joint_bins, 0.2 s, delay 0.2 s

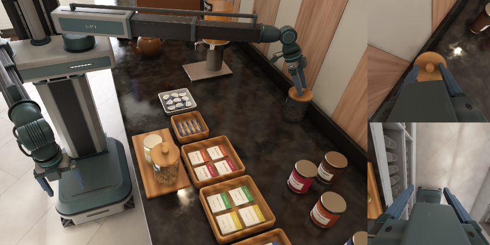R joints -20 117 178 0 -90 20, 706 66 118, 0 0 -100, 0 -100 0, 80. L joints 63 236 229 13 -63 -26, 538 1016 149, 38 31 -87, 64 -77 0, 54. Torso joints 768. Camera 1242 268 828, -68 22 -70, 31 95 0

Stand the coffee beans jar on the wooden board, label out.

128 128 128 128 128 128 255 128 128 128 128 128 128 22 128
